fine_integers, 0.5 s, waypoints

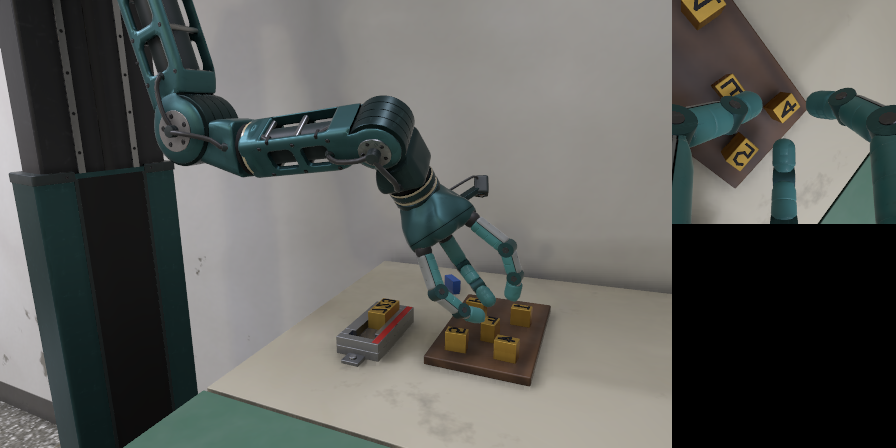R 512 178 900, 57 13 -81, 53 -81 25, 38, tips 0 -27 153, 24 14 153, -23 13 153. Camera 745 -367 1129, -64 73 -22, 76 65 -4
51179,17798,90013,27697,9488,9481,3750,0,-2702,15270,2354,1359,15274,-2334,1347,15276

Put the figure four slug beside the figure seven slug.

53541,18025,89406,31294,3076,1510,3628,0,-2611,15191,2384,1319,15269,-2322,1318,15268
